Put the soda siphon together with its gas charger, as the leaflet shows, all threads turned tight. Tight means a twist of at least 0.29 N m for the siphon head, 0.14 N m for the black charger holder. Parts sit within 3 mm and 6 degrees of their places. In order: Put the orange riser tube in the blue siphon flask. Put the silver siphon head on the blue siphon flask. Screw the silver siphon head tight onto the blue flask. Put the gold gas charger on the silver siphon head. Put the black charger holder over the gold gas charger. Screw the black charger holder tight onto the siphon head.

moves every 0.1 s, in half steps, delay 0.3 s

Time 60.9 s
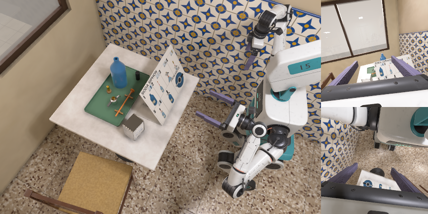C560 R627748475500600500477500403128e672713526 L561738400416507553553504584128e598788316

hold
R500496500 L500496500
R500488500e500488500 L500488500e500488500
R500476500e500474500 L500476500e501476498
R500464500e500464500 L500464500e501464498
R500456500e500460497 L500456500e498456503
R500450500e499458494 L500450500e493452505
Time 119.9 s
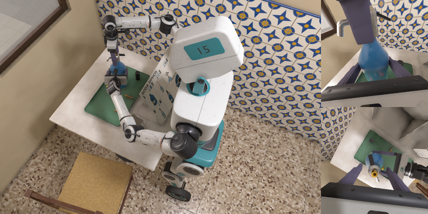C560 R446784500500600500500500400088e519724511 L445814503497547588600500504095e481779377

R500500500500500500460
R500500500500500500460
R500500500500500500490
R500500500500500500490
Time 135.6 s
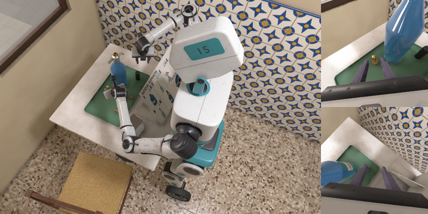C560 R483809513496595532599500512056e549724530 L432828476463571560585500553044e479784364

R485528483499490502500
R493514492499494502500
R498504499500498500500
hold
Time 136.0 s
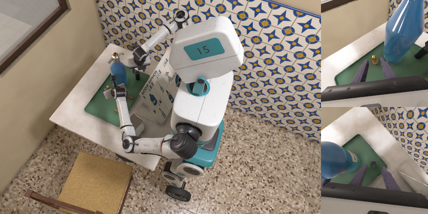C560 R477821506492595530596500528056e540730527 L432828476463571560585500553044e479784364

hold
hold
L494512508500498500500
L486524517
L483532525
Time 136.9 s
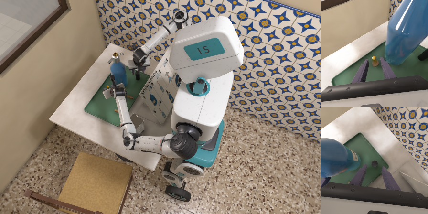C560 R476822506491595530596500529056e539730526 L429832479462571560585500553044e480783368

hold
hold
L498500499500500500460
L498500499500500500460
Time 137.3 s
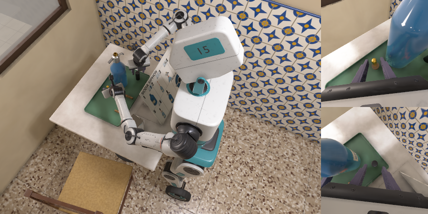C560 R476822506491595530596500529056e539730526 L427837483462571560585500553044e481782374

L500500500500500500460
hold
hold
L500500500500500500472
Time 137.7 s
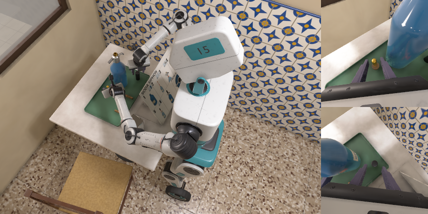C560 R476822506491595530596500529056e539730526 L427837483462571560585500553044e481781374

hold
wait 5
L500484500
L500466500
L494442501500502503500
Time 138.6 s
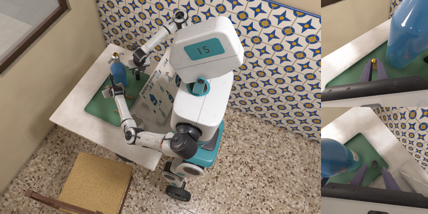C560 R476822506491595530596500529056e539730526 L427837483462571560585500553016e481781374

L490424500501502506500
L486408499501504508500
L483398499503506510500
L480394499503508512500
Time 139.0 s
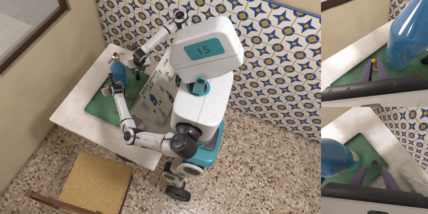C560 R476822506491595530596500529056e539730526 L426830483462570560585501553016e479780373

L478396498503506512500
L478396498501506511500
L480394499501506511500
L486394504501508511500
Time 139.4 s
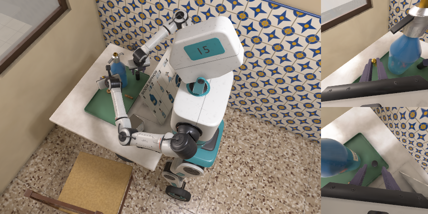C560 R476822506491595530596500529056e539730526 L423808483459566563587506549016e473774370

L494396508503508510500
L510404516502508504500
L530418529498510499500
L553434542495510491500
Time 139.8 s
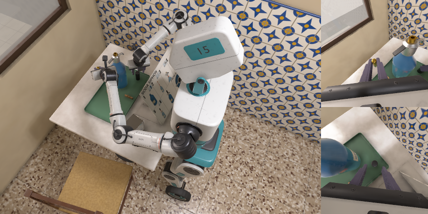C560 R476822506491595530596500529056e539730526 L419785483457561566588513545016e468764369

L570448551494510485500
L579460555494512482500
L577468554494510482500
L563478543497508485500
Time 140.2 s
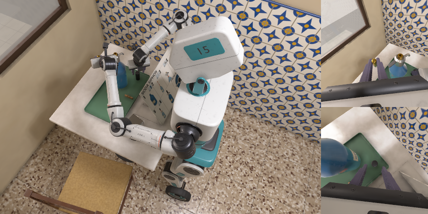C560 R476822506491595530596500529056e539730526 L425767489462563568591513539016e467754375

L546488532499506489500
L525504517499504494500
L511514506500502497500
L503512502
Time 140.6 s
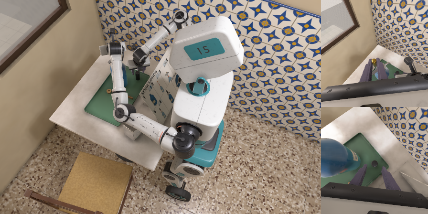C560 R476822506491595530596500529056e539730526 L441759500476570568595503531016e471744387

hold
hold
hold
hold
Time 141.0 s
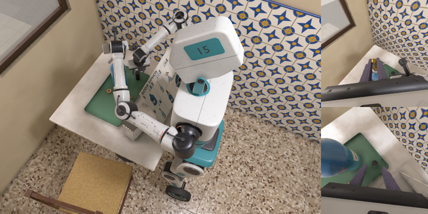C560 R476822506491595530596500529056e539730526 L445761502479570568596500530016e473744389

L501506498e502508501
L500510497e503514502
L501510498e502510501
L500508500
L498506499
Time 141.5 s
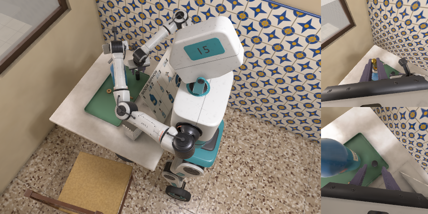C560 R476822506491595530596500529056e539730526 L445762502479571568596500530016e473745389

hold
L500500500
hold
R499502502
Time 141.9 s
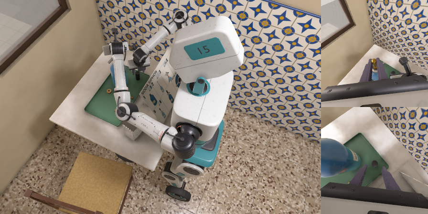C560 R476822506491595530596500529056e539730526 L445763502479570568596500530016e473747389

R498514503
R497528508
R496542512
R495552516499500502500e492518497
R495552516
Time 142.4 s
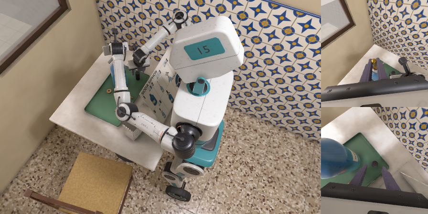C560 R476825506491595530596500529056e539731526 L445763502479570568596500530016e473747389

R496546515
R496534512
R497524508
hold
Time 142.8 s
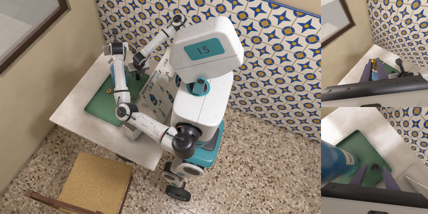C560 R475835509491595529596500529056e537735525 L445763502479570568596500530016e473747389

R500504500
R500500500
R500500500500500500460
R500500500500500500460
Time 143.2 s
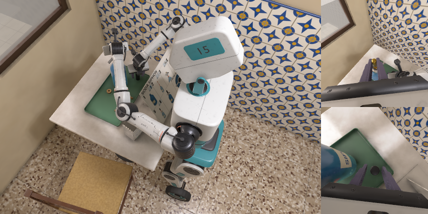C560 R475840511491595529596500529056e537738525 L445763502479570568596500530016e473747389

R500500500500500500460
hold
R500500500500500500465
hold
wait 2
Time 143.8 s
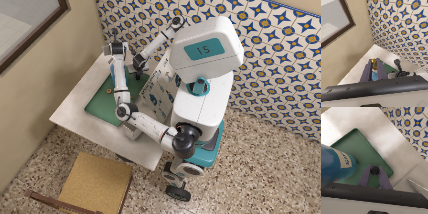C560 R475840511491595529596500529028e537738525 L445763502479570568596500530016e473747389

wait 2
L500504500
L500508500
L500510500
L500510500
hold
L500502500500500500528
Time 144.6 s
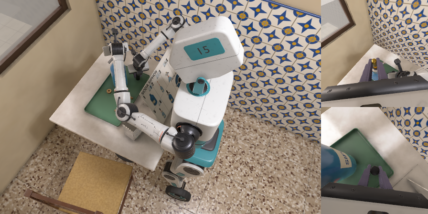C560 R475840511491595529596500529028e537738525 L445765502479571568596500530016e473747389

hold
hold
hold
hold
hold
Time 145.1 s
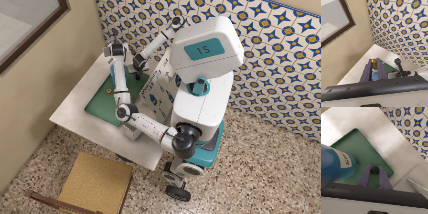C560 R475840511491595529596500529028e537738525 L445765502479570568596500530016e473748389

R500496500 L501496498
R500482500 L504486488
R502466501 L509474476
R508452503499494502500 L512462463
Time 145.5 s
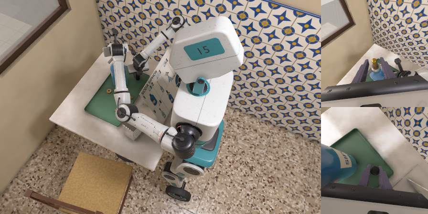C560 R475840511491595529596500529028e537738525 L445766502479571568596500530044e473748389

R512446507496488505500 L512460456500502500540
R520448513492480507500 L510480462501504498540
R523452516491472508500 L503512474505508497540
R510450513493466505500 L497552485509512495540
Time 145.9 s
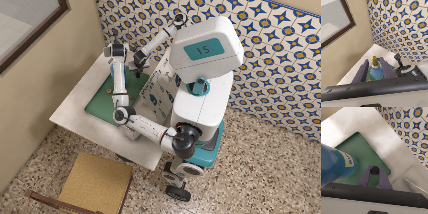C560 R476831511488595528595502532028e540735527 L447759496479570568596500530044e471748385

R494446508497464500500e540476511 L493584489512516497540
R482444503500464497500e516470502 L492600488516518500531
R479442504501464496500e506476499 L496604486519516502500
R479442504501462496500e506482499 L500604484519514505500
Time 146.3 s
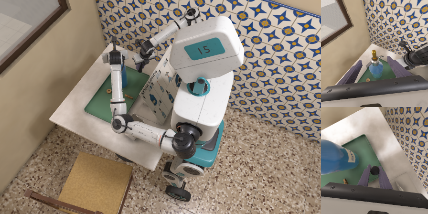C560 R479820514479596520585508552028e555731533 L447765491486567573597496523107e468754378

R478444505501462496500 L501600483519514508500
R478444503501462496500 L500590484517512508500
R478442503501462496500 L498576486513508506500
R478442503502462497500 L500556490510506503500
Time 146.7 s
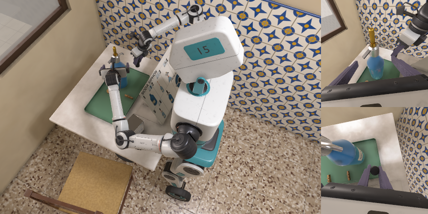C560 R474808515476596514567506574028e558725533 L446788487493556582599497510128e471773366

R478444503502462497500 L501536493506504502500
R479444504501464496500 L500516497
R479442504501464496500 L498506499500500500500
R479442504502462497500
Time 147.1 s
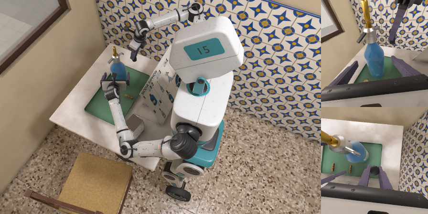C560 R469795516476597508544503590028e557722532 L446802485497548588600500504128e477783358

R479444504502462497500 L500500500
R480444502500462497500e479476488
R480444502501462496500
R479442504502462497500
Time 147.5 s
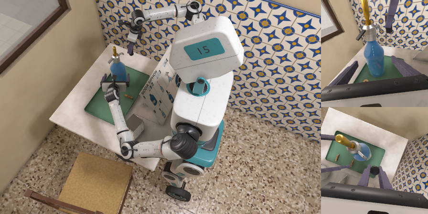C560 R465782517478597502517501599028e554718531 L446804485497547588600500504128e477784357

R479442504502464497500
R479444504502464497500
R480444502502462497500
R480446499501462498500
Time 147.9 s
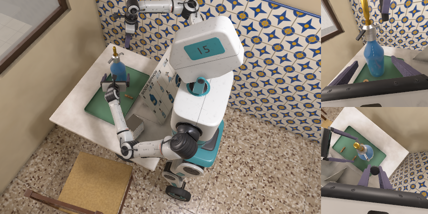C560 R460770517480598497488501599028e548714528 L446804485497547588600500504128e477784357

R476448491500462500500
R473456479499464502500
R472464462496464505500
R468474447494464511500
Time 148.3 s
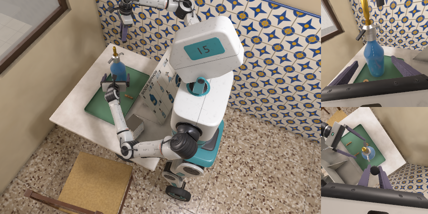C560 R456758517484598492461501592028e541710523 L446804485496548588600500504128e477784357

R467482438492468514500
R472488442491474511500
R477492451494478508500
R487502469495486506500
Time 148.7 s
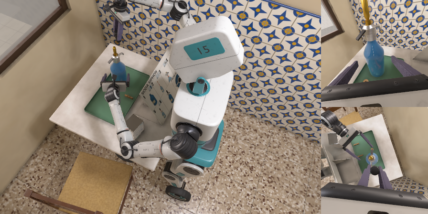C560 R449750508482597484437501578028e534707518 L446804485497548588600500504128e477784357

R493510487
R498510496
R500504500
hold
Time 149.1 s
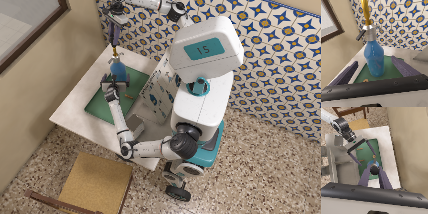C560 R445750499479595478427500569028e531708516 L446804485497547588600500504128e477784357

hold
R500500500500498500500
hold
hold
hold
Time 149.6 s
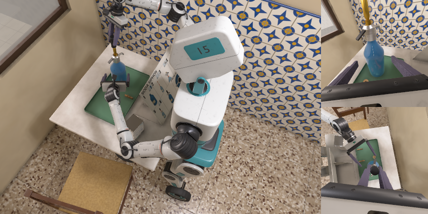C560 R445751499479595478427500569028e531709516 L446804485497547588600500504128e477784357

L499508514
L499516530
L500524548503502500500
L498532557
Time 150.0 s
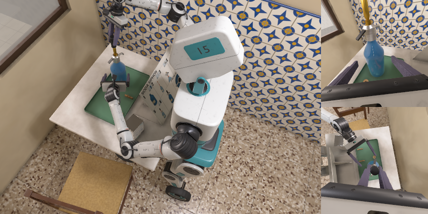C560 R445751499479595477427500568028e531709516 L446804485496547588600500504128e477784357

L498532557
L497526552
L497520539
L497512526
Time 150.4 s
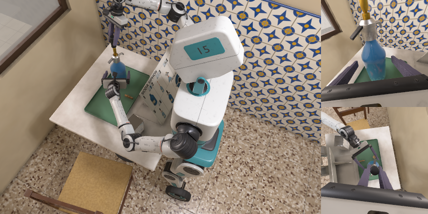C560 R445751499479595477427500568028e531709516 L446810496498546589600500503128e479783366

L498506512
hold
hold
L500500500500500500460
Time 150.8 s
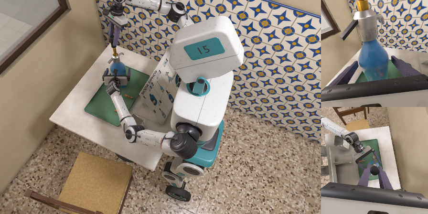C560 R445751499479595477427500568028e531709516 L445813503498546589600500503128e482780376

hold
hold
hold
hold
hold
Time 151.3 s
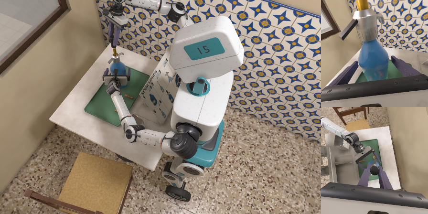C560 R445751499479595477427500568028e531709516 L445814503497546589600500503119e482780377

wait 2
R502508501
R503516500
R500522500
R500524500
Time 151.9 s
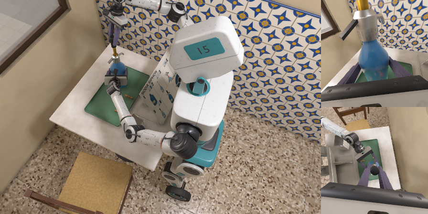C560 R445751499479595477427500568028e531709516 L445814503497546589600500503095e482780377

R500534500
R500544500e508512509
R500542500
R500528500
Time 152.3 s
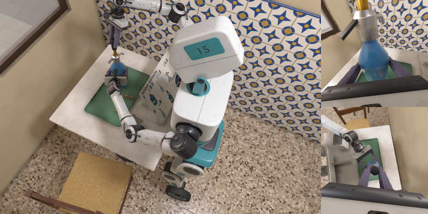C560 R445756499479595477427500568028e531711518 L445814503497546589600500503095e482780377

R500520500
R500514500
R501512498
R500510500
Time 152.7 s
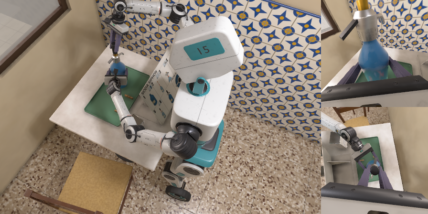C560 R445764499479595477427500568028e533714519 L445814503497546589600500503095e482780377

hold
hold
R500502500500500500528
hold
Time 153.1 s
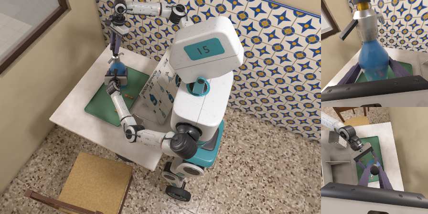C560 R445766499479595477427500568028e533715520 L445814503497547588600500503095e482780377

hold
hold
hold
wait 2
R502500501504500495500
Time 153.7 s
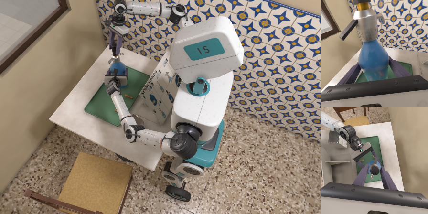C560 R445767499479595477427500568055e533715520 L445814503497546588600500503095e482780377

R502504501509500492500
R502508501516500487500
R503512502521500481500
R503512502523500480500
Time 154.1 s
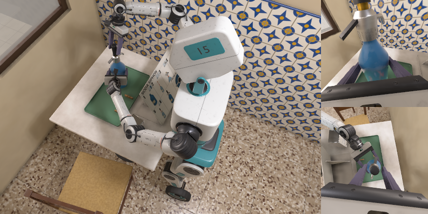C560 R445767499481596479427501568056e532715519 L445814503497546588600500503095e482780377

R503510502521500483500
R503508502516500487500
R503506502510496490500
R502502501505478497500
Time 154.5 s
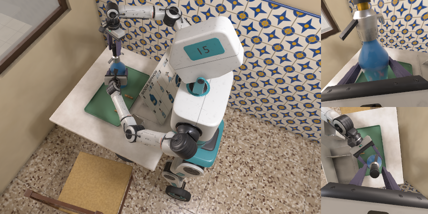C560 R446769500494600494427500568056e525712512 L445814503497546589600500503095e482780377

R500500500503456500500
R500500500500438500500
R500500500500430500500
R500500500500434500500
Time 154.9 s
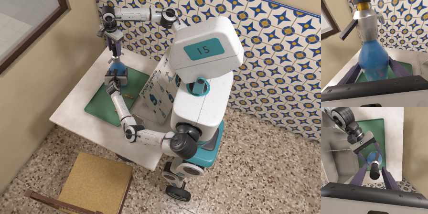C560 R446770500500600500419500559056e520712508 L445814503497546588600500503095e482780377

R500500500500446500500
R500500500500468500500
hold
hold
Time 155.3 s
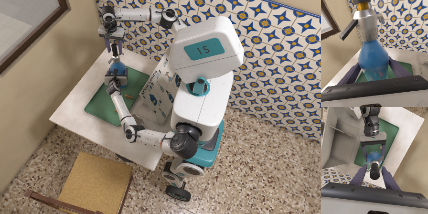C560 R446770500500600500401500514056e520713508 L445814503497546588600500503095e482780377

R500500500500500500460
R500500500500500500460
R500500500500500500460
hold
R500500500500500500460
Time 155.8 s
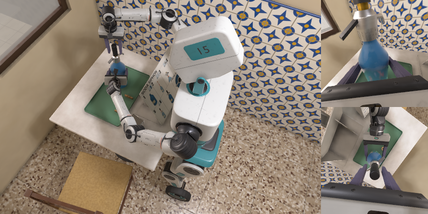C560 R446770500500600500400500505056e520713508 L445814503497546588600500503095e482780377

R500500500500500500490
R501500498500506500490
R501500498500532500490
R500500500500564500500
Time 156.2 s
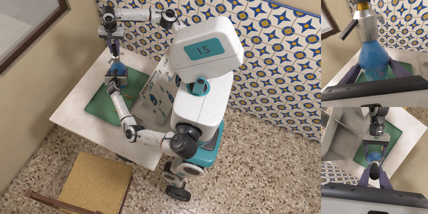C560 R446770500500600500400500505028e520713508 L445814503497546588600500503095e482780377

R500500500500588500500
R500500500500602500500e502486497
R500500500500608500500
R500500500500610500500
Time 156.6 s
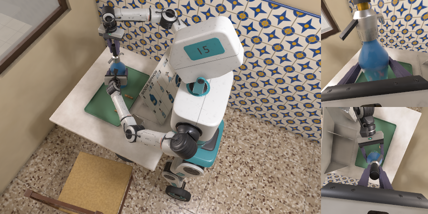C560 R446770500500600500407500537028e520713508 L445814503497546588600500503095e482780377

R500500500500610500500
R500500500500608500500
R500500500500608500500
R500500500500610500500
